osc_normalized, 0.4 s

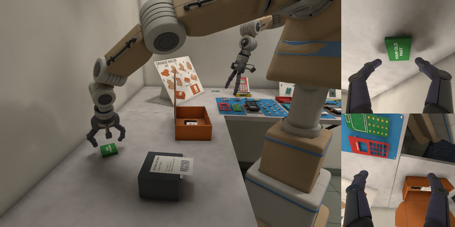R 367 -111 145, 17 21 -96, -73 68 2, 126, tips 0 -74 146, 0 74 147. L 494 536 44, 38 -13 -92, 32 95 -1, 73, tips 0 45 146, 0 -44 147. Base. Camera -129 795 412, 67 -63 -38, -69 -72 -1

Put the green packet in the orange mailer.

[0.000, 0.000, 0.000, 0.000, 0.000, 0.000, -1.00, 0.000, 0.000, 0.000, 0.000, 0.000, 0.000, -0.007, 0.014, -0.164, 0.011, -0.004, 0.014, -0.16, 0.000, 0.000, 0.000, 0.000, 0.000, 0.000, 0.000, 0.000, 0.000]
